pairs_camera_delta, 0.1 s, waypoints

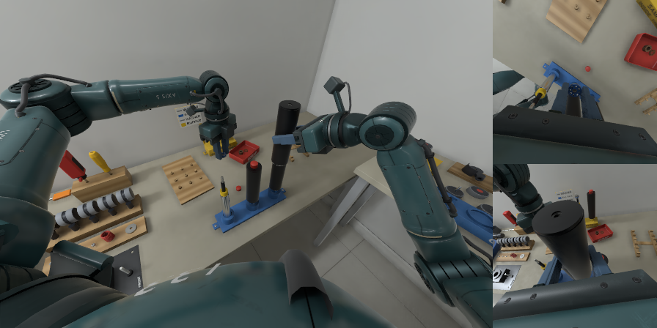R 100 -75 429, -58 -7 81, 74 -46 49, 49. L -80 -37 542, 0 73 69, 57 -56 60, 24. Base. Head 15 43. Camera 599, 0 -73 -69

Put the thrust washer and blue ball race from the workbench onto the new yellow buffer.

R: position x=-1 y=+0 z=-2 rotation rx=+0.3 ry=+0.5 rz=-0.2 grip=-10 | L: position x=+2 y=-6 z=-34 rotation rx=+0.0 ry=+6.2 rz=+5.8 grip=-24 | base forward=+0 left=+0 turn_left=+0.0 | head pan=-0.2 tilt=+0.0
